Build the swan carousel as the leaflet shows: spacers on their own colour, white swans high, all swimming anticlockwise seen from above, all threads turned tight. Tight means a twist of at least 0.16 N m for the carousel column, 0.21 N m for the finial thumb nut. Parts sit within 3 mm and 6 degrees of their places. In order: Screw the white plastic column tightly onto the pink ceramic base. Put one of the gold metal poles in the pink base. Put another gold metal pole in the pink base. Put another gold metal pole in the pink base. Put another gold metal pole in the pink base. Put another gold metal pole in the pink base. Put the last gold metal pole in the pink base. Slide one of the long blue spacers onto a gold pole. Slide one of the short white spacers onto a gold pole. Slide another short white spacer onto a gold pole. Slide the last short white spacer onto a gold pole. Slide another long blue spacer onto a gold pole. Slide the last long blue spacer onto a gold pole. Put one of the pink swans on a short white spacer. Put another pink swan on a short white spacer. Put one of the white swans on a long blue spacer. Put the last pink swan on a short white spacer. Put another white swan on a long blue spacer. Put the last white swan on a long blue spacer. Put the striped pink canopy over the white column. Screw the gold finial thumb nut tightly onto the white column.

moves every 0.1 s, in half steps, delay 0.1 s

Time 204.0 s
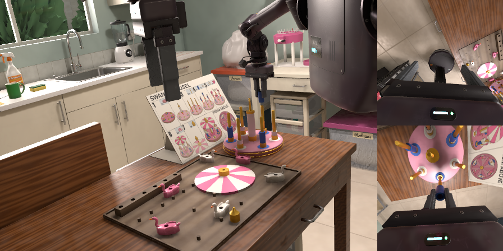C518 R564599621500600500434500575021e596500560 L489529386500600500473500596110e549453339

hold
hold
R503506499
R503514499
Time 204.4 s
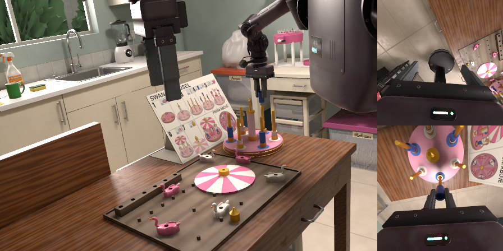C518 R565599621500600500434500575021e596500560 L490529386500600500473500596110e549453339

R501518498
R501518498
R503518497
R503520499
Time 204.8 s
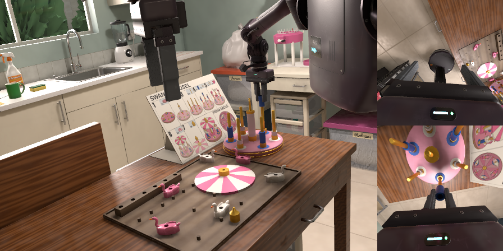C518 R565604621500600500434500575021e595501560 L490529386500600500474500596110e549453339

R501530498
R501540498503500499500
R503548499
R503554499
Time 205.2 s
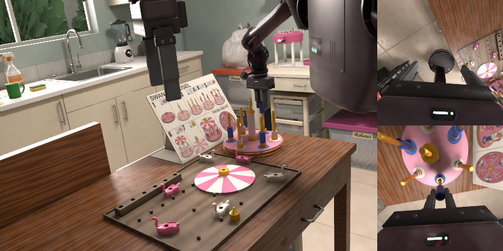C518 R565612621500600500434500575021e593504561 L490529386500600500473500596110e549453339

R501554498
R501550498
R503540499
R503532499
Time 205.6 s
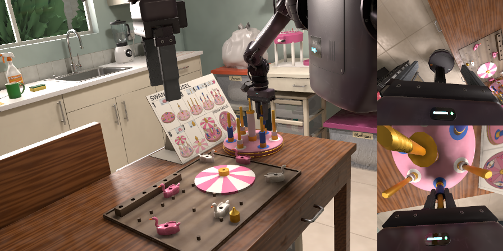C518 R565624621500600500434500575021e586508562 L490529386500600500474500596110e549453339

R501520498
R501508498
hold
R503498499
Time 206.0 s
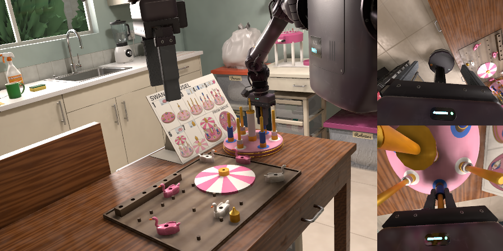C518 R565628621500600500434500575021e583510563 L490529386500600500473500596110e549453339

hold
hold
R501498498500500500525
hold
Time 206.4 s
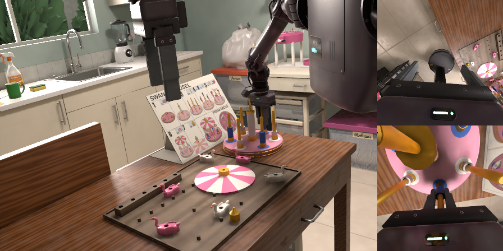C518 R565629621500600500434500575021e583510563 L490529386500600500473500596110e549453339

hold
hold
hold
hold
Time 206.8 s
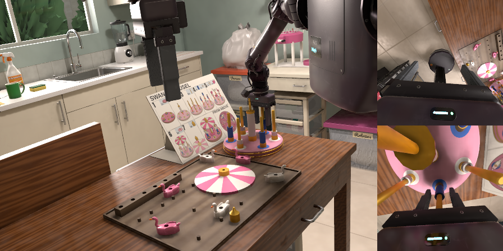C518 R565629622500600500434500575046e582510563 L490529386500600500473500596110e549453339

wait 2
R503478497
R503456497
R506434496
R503420493499502502500
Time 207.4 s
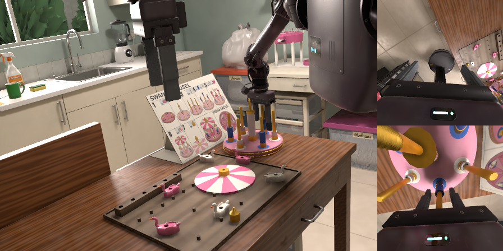C518 R565624622500600500434500575046e586508562 L489529387500600500473500596110e549453339

R501414483499508502500
R497416471500516500500
R497426455498524499500
R496442442498532499500
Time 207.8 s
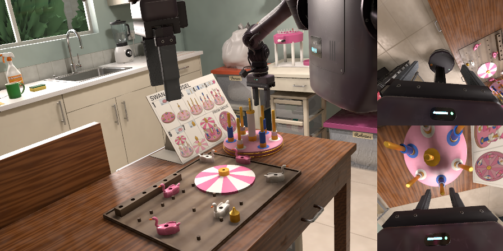C518 R564606618500600501439499579046e597500560 L490529386500600500473500596110e549453339

R495456435500536500500
R493468434500538500500
R492478436497538501500
R490488435497536501500
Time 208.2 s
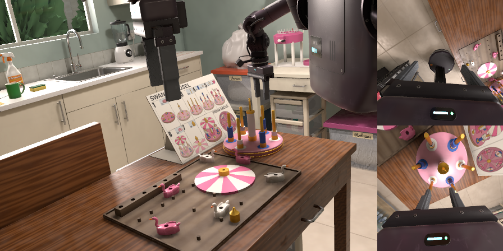C518 R563595605500600501462499592046e609496555 L490529386500600500473500596110e549453339

R490496435500536500500e521492487
R490502435500536500500e515490489
R488508436499536502500
R485514437499538502500
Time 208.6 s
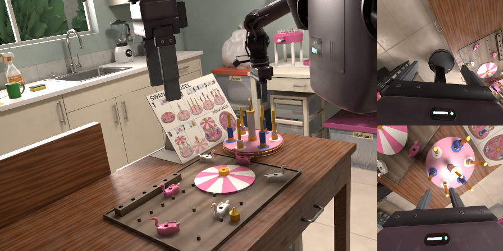C518 R560594591500600501489499599046e615495551 L490529386500600500473500596110e549453339

R483520438497538501500
R480524439498536499500
R474530443500536500500
R466534447500536500500
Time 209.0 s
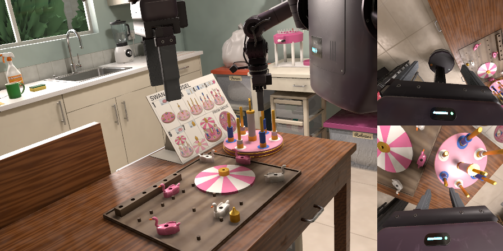C518 R556599577500600500518500598046e617498551 L490529386500600500473500596110e549453339

R460538451500536500500
R452542458499536502500e459530524
R449546467499536502500e445532527
R447548477500536500500e438526528
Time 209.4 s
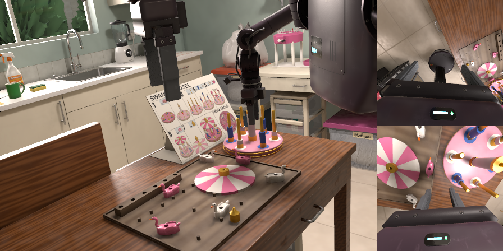C518 R546608567500600500545500589046e610503555 L490529386500600500474500596110e549453339

R454548485500530500500
R463546491501524503500
R478542495502514501500
R490536498500506500500
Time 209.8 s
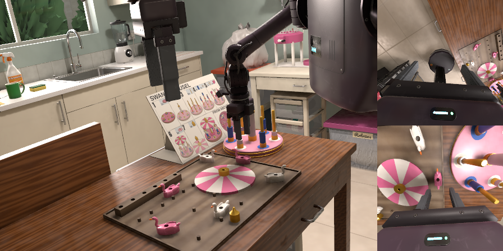C518 R536619564500600500565500576046e597508560 L489529387500600500474500596110e549453339

R498530499
R501522498
R503510499
R503502497
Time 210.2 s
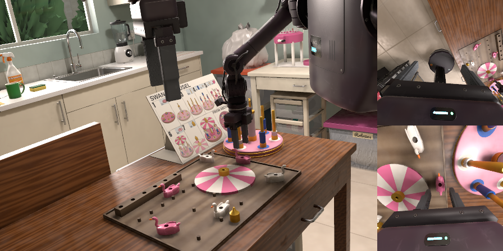C518 R534627564500600500567500574046e591509562 L490529386500600500474500596110e549453339

hold
hold
R501504498
R501514498502502501500
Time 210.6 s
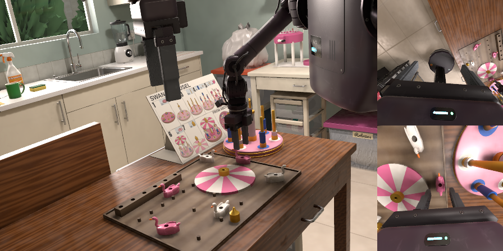C518 R534627564500600500567500574046e590509562 L490529386500600500473500596110e549453339

R503532499
R502544501
R500544500
R501538498
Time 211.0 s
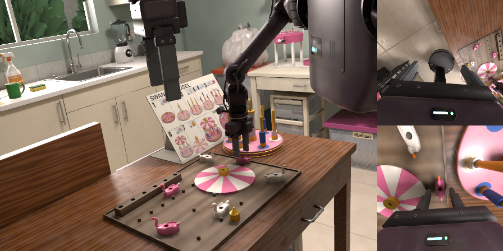C518 R534635564500600501567499574046e585510563 L490529386500600500473500596110e549453339

R501526498499500502500
R503512497
hold
hold
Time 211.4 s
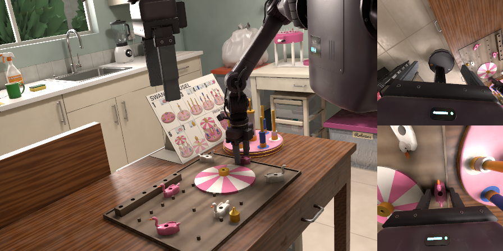C518 R534641564500600500567500574046e579511563 L490529386500600500474500596110e549453339

hold
hold
R501498498500500500460
R501498498500500500460
R501498498500500500460
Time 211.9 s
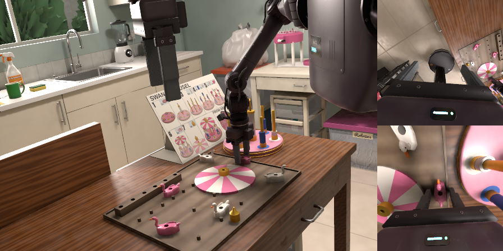C518 R534641564500600500567500574046e579511563 L490529386500600500473500596110e549453339

hold
R503498499500500500468
hold
hold
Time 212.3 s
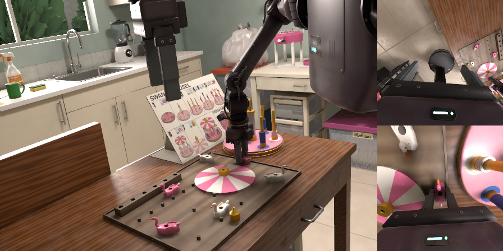C518 R534641564500600500567500574027e579511563 L490529386500600500473500596110e549453339

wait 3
R501484498
R501468498e519490501
R503446499e536482498 Le495500502
R504426500
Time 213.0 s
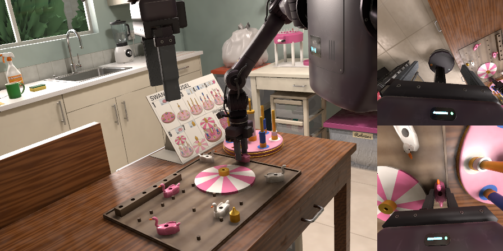C518 R534637564500600500568500574027e582509563 L490529386500600500473500596110e549452339

R503410503500498500500
R502402512500494500500
R506402531501484498500
R507406551501476498500
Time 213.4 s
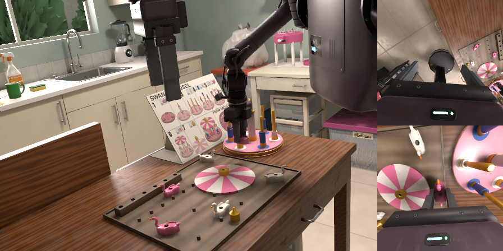C518 R534619565499600500566501575027e595505561 L490529386500600500473500596110e549453339

R505416565500470500500
R502426572500466500500
R500442576500464500500
R499460575500464500500e467476506
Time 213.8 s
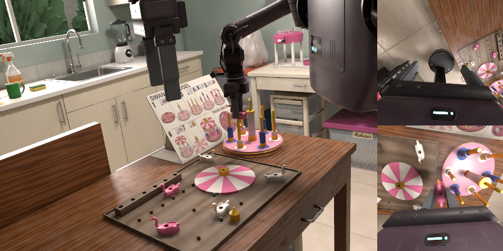C518 R535600579499600500547500588027e600502559 L490529386500600500473500596110e549453339

R495474574500464500500e460474507
R496484572501464498500
R495492574502466501500
R499498575502466501500
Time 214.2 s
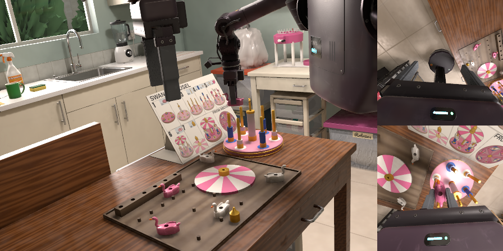C518 R534594596500600499521501598027e593498560 L490529386500600500473500596110e549453339

R503502575502464501500
R511506572502464501500
R523508568503464499500
R535510562503466499500
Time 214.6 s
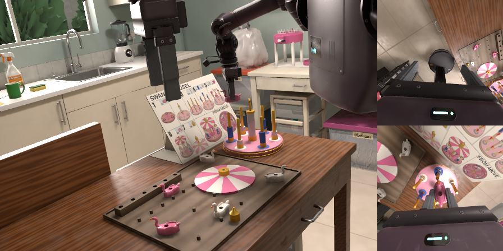C518 R534595613499600500494500600027e583501562 L490529386500600500473500596110e549453339

R539512547500472500500
R539514532500478500500
R526514515502484501500
R515514506
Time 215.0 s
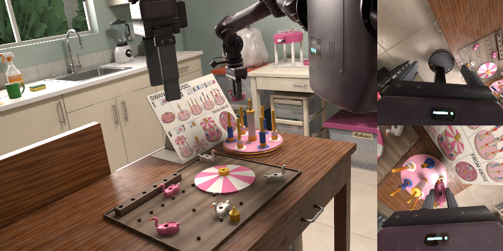C518 R542598625500600499472501596027e577505563 L490529386500600500473500596110e549453339

R506514500
R503512497
R502506496
hold
